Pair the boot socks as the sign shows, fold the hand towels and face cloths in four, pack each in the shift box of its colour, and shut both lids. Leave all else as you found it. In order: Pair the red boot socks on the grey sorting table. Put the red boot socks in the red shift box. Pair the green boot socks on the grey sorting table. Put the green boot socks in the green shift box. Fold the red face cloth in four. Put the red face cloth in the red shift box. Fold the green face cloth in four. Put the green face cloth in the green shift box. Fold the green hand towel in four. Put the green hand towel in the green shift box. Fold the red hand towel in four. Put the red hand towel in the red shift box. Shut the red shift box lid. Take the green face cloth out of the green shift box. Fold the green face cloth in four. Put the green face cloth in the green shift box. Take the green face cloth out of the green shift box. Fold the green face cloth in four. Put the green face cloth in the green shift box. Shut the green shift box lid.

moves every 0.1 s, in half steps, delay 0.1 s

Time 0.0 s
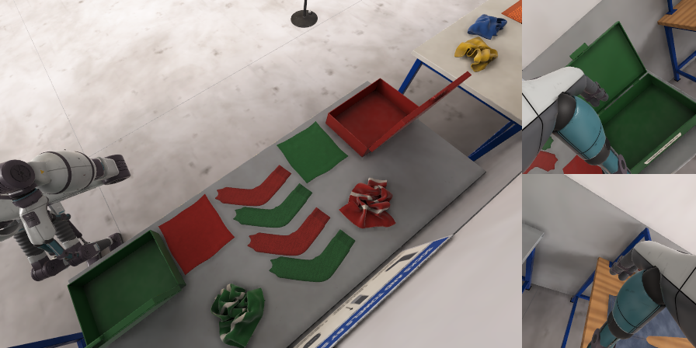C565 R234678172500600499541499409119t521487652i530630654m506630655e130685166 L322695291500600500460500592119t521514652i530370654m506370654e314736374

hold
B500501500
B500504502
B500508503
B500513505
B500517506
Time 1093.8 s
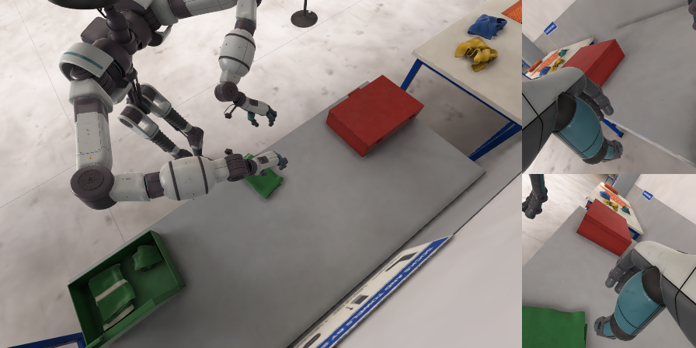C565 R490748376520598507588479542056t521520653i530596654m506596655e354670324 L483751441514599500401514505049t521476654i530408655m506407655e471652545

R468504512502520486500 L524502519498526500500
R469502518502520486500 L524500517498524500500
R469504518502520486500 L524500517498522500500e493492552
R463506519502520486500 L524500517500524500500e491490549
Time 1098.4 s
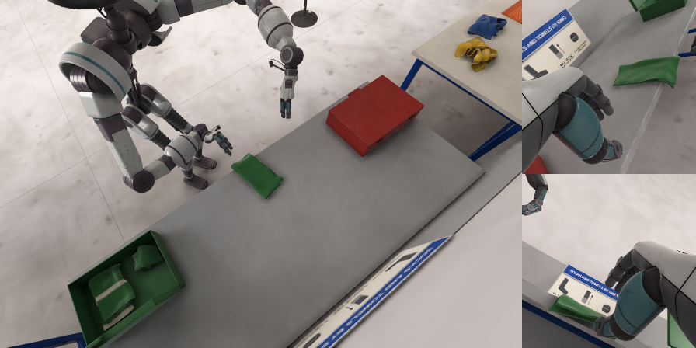C565 R434785424567523429516403483056t521520653i530596654m506596655e323773379 L510752459499598482506518598049t521476654i530408655m506407655e462674588

R529518480495500495500e487512524
R527516481497500496500e496508516
R520512486
R513508490498500498500
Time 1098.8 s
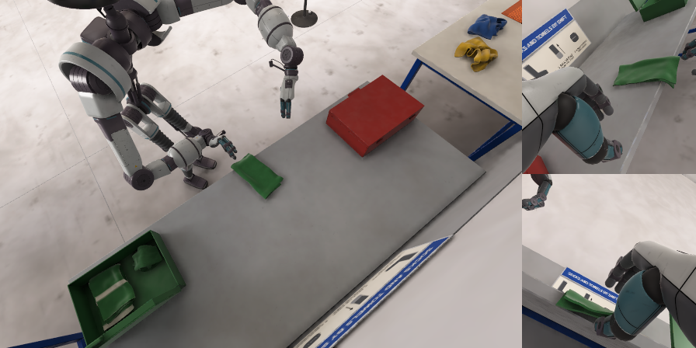C565 R440789420567518428513402486056t521520653i530596654m506596655e322775383 L510752459499598482506518598049t521476654i530408655m506407655e461674588

R506504497
hold
R500500500
hold
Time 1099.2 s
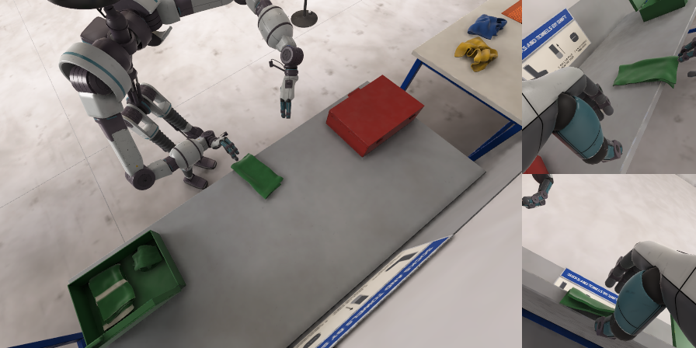C565 R441790419567518428512402487056t521520653i530596654m506596655e323775383 L510752459499598482506518598049t521476654i530408655m506407655e461674588

hold
R502500498
R504500497
R507500493
R507500491
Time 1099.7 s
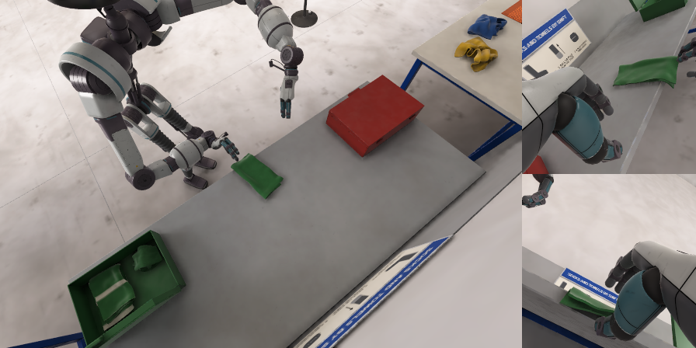C565 R442790418567518428512402487056t521520653i530596654m506596655e323775382 L510752459499598482506518598049t521476654i530408655m506407655e461674588

R507500491
R507500493
R507500493
R509500493
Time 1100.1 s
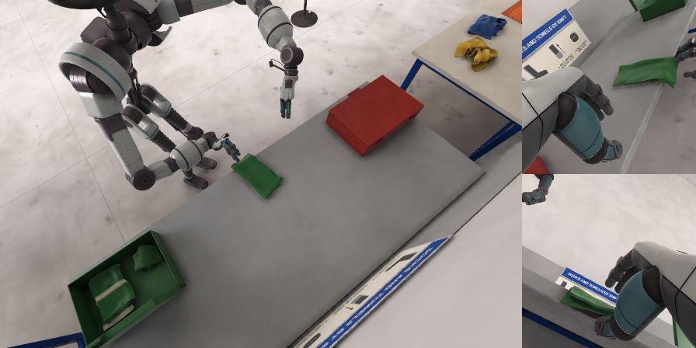C565 R444790416567518428512402487056t521520653i530596654m506596655e324774382 L510752459499598482506518598049t521476654i530408655m506407655e461674588

R509500491
R507500491
R507500491
R507500491
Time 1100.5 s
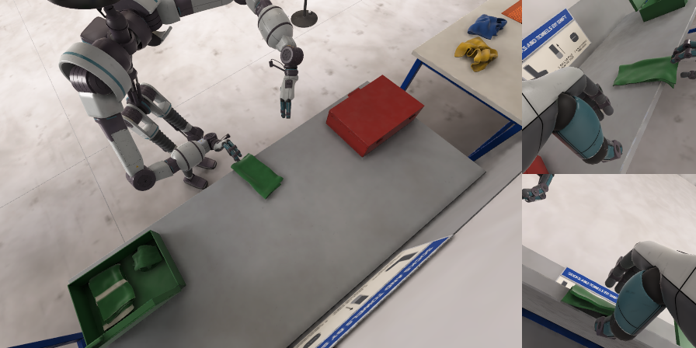C565 R446790415567518428512402487056t521520653i530596654m506596655e325774381 L510752459499598482506518598049t521476654i530408655m506407655e461674588

R507500491
R507500493
R509500493
R509500493500498500500
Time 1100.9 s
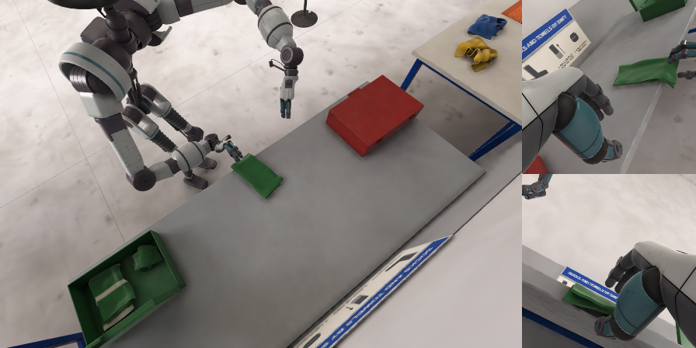C565 R447790413567518428512402487056t521520653i530596654m506596655e325774381 L510752459499598482506518598049t521476654i530408655m506407655e461674588

R509500493
R507500493
R507500493
R505500493
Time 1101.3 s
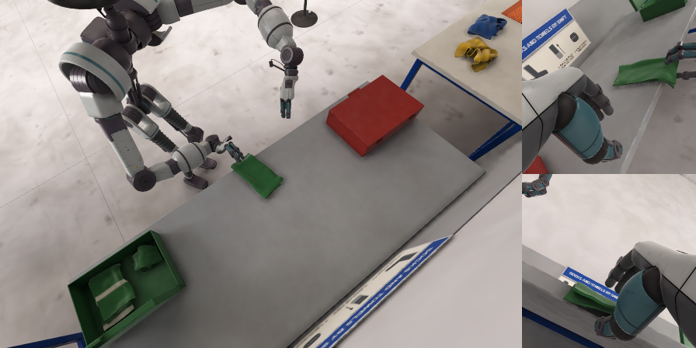C565 R449790411568518429512402487056t521520653i530596654m506596655e326773380 L510752459499598482506518598049t521476654i530408655m506407655e461674588

R505500495
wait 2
Rt500501500m500499500
R502500498t500505500i500497500m500496500
R502500498498502500500t500506500i500495500m500495500
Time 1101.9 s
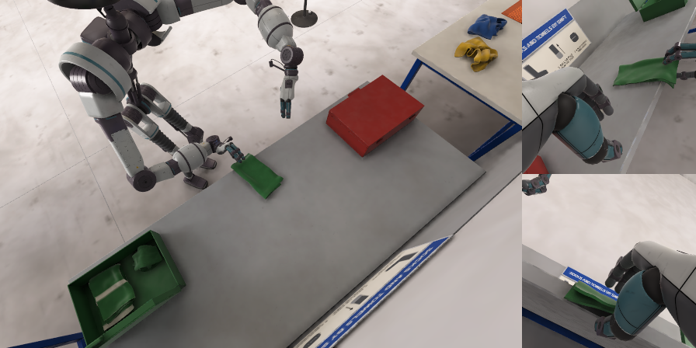C565 R450790411568518429512402487056t522520653i530596654m506596655e326773380 L510752459499598482506518598049t521476654i530408655m506407655e461674588

R503500496m500495500
R503500496t500504500i500496500m500495500
R502498498t500504500i500496500m500495500
R500498500i500496500m500495500
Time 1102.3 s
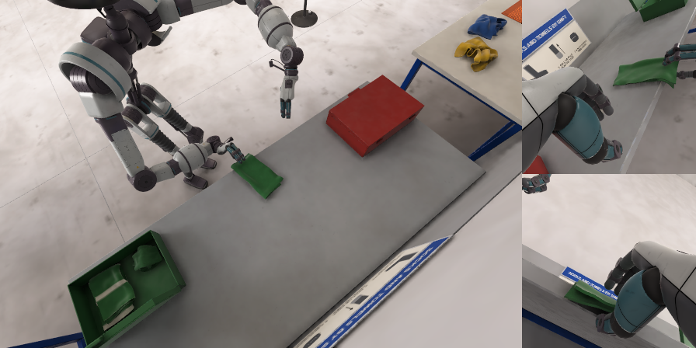C565 R450790410567517428512401488044t522526653i530591654m506590655e327773380 L510752459499598482506518598049t521476654i530408655m506407655e461674588

R500498500t500504500i500496500m500494500
R500498500t500504500i500496500m500495500
R500496500t500504500i500496500m500494500
Rt500504500i500496500m500494500
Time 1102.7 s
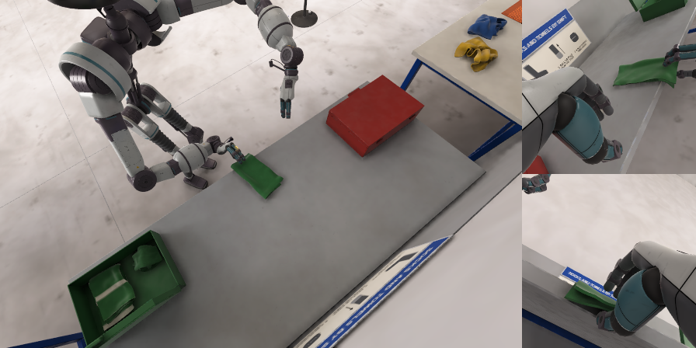C565 R450789410567517428512401488033t522530653i530586654m506583655e327773380 L510752459499598482506518598049t521476654i530408655m506407655e461674588

R500498500t499504500i500496500m500494500
R500498500t499505500i500496500m500494500
Rt500505500i500496500m500494500
R500498500t500505500i500496500m500494500
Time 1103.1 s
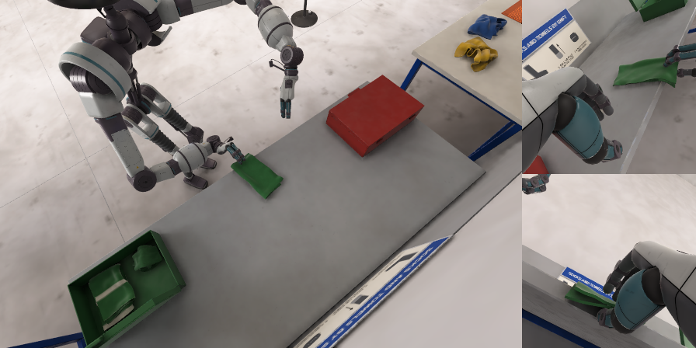C565 R450789410567517428512401488023t521535653i529581654m506576655e327773380 L510752459499598482506518598049t521476654i530408655m506407655e461674588

Rt500506499i500496500m500494499
R500498498t500506499i500496500m500494499
R500498498i500496500m500494499
R502498498t500504500i500496500m500494500
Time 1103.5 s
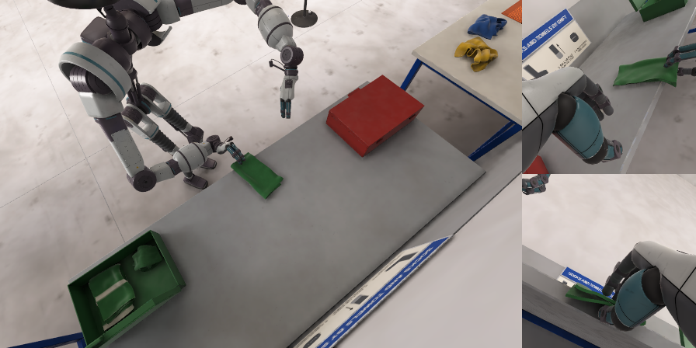C565 R450788410567517428512401488013t521540653i529576654m506570655e327773379 L510752459499598482506518598049t521476654i530408655m506407655e461674588

R502498498t500504500i500496500m500494499
Rt500505500i500495500m500493499
Rt500506500i500495500m500493499
Rt500507500i500495500m500498499
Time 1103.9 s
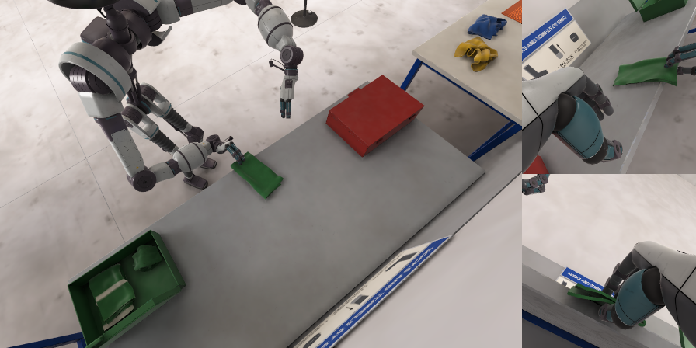C565 R450788410567517428512401488007t521541654i529570655m505566656e327773379 L510752459499598482506518598049t521476654i530408655m506407655e461674588

Rt500508499i500495500
Rt500509499i500494500
Rt500510498i500493499
Rt500510499i500492499
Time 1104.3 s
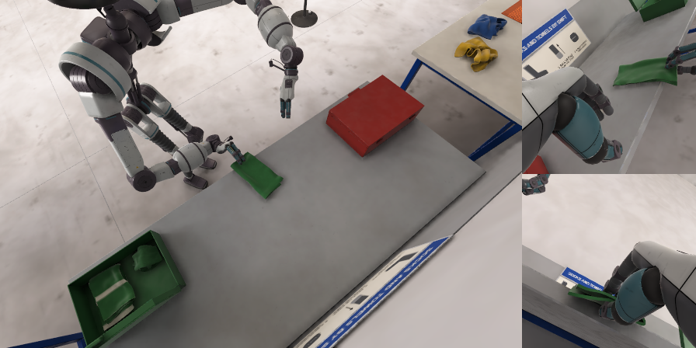C565 R450788411567517428512401488004t521543655i530568656m505568656e326773379 L510752459499598482506518598049t521476654i530408655m506407655e461674588

Rt501512497m501495498
Rt502524492i499485494m501490495
Rt504535486i499477491m501486494
Rt504539484i499475489m501485493
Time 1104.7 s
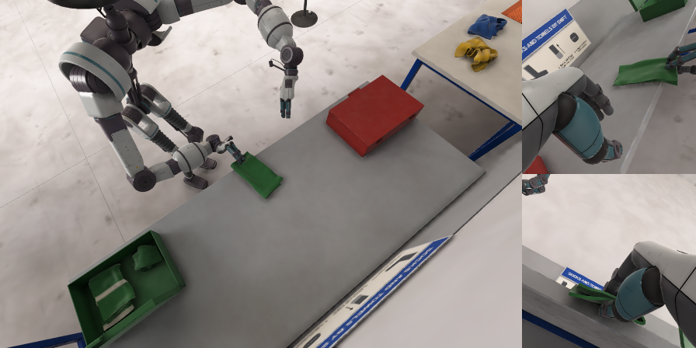C565 R450788411567517428512401488001t521545655i529566656m506566656e327773379 L510752459499598482506518598049t521476654i530408655m506407655e461674588

hold
Rt506538484i503475489
hold
hold
R498502500502500502500
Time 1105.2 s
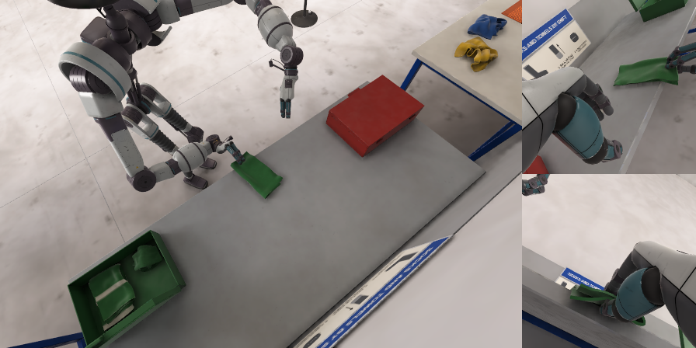C565 R450787411567517428512401488000t521546655i529566656m505565655e327773379 L510752459499598482506518598049t521476654i530408655m506407655e461674588

R496500503504500503500e499498494
R491494509507500505500
R488488513511500509500
R488482513513500512500t504532487i500479491m501489494
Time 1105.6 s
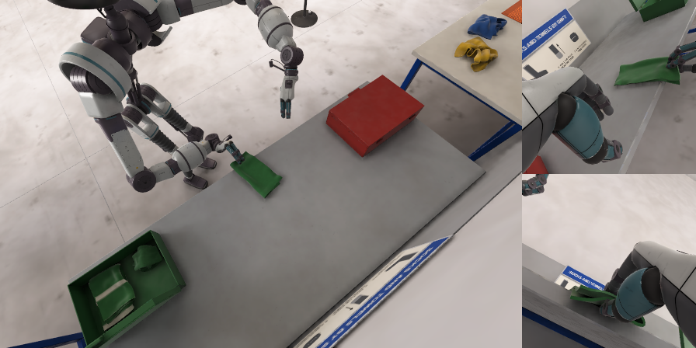C565 R449787412567522429515402484000t521546655i529566656m505564655e325773378 L510752459499598482506518598049t521476654i530408655m506407655e462674588

R493478509514500514500t503525491i500483494m501492496
R495476507516500516500t502521493i500486495m501493497
R495476507516500516500
R495478505516500514500
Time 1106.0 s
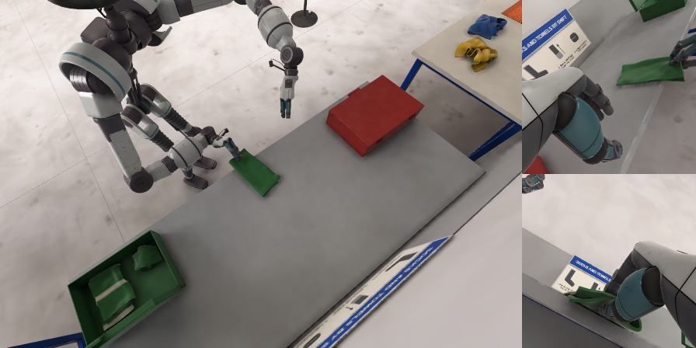C565 R447783414564537432526407473000t521544655i529564655m505563655e322772378 L510752459499598482506518598049t521476654i530408655m506407655e462674588

R497476504516500514500
R498476502516500514500e499496492
R500476502516500514500e503494492
R500476500516500514500
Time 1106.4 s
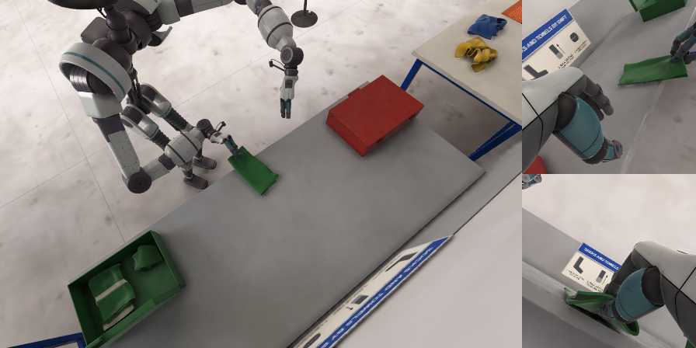C565 R446778415559551438535414463000t521543655i529564655m506563655e322772377 L510752459499598482506518598049t521476654i530408655m506407655e461674588

R500476500516500514500
R500478500516500514500
R502476500516500516500
R500478500516500516500
